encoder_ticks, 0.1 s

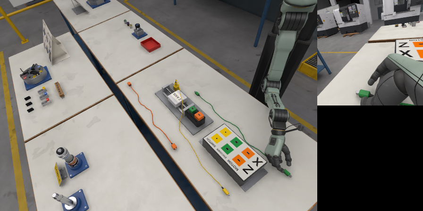R joints -22 13 102 4 -60 54, 669 306 901, 20 68 -71, 96 -29 -1, 19, tips 19 30 148, 20 83 150, 8 53 90, -13 48 79. Torso joints 614. Base. Camera 1284 156 1955, -41 -48 -77, -63 76 -14
1795,2199,3206,2095,1365,2668,19,19,30,148,20,83,150,8,53,90,-13,48,79,614,0,0,2048

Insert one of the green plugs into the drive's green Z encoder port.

1785,2204,3163,2087,1406,2675,19,19,29,148,19,83,150,8,53,90,-13,48,79,614,0,0,2048
